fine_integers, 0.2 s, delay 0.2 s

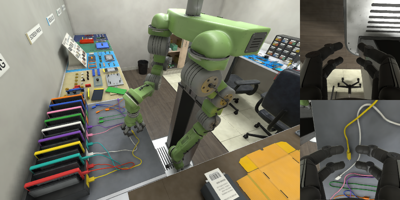R 319 70 862, 1 -4 -100, 98 17 0, 20, tips 19 -18 131, 18 18 131, -18 18 131, -18 -19 131. L 18 198 462, -27 0 -96, 0 -100 0, 30, tips 18 23 147, 18 -23 147, -18 -23 147, -18 23 147. Base. Camera 424 553 1495, -29 -72 -63, -94 34 4
31931,7004,86225,19969,23798,-460,1990,1857,-1798,13096,1842,1792,13074,-1842,1816,13070,-1842,-1860,13077,1769,19776,46235,31129,39,-4214,3006,1842,2324,14672,1842,-2282,14680,-1842,-2281,14680,-1842,2305,14657,0,0,0

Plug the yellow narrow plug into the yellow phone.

31612,6950,83197,19871,23880,-459,1996,1856,-1793,13096,1842,1868,13090,-1842,1836,13083,-1842,-1839,13065,1771,19768,46239,31127,39,-4231,3032,1842,2330,14595,1842,-2314,14689,-1842,-2314,14689,-1842,2294,14712,-3,0,0
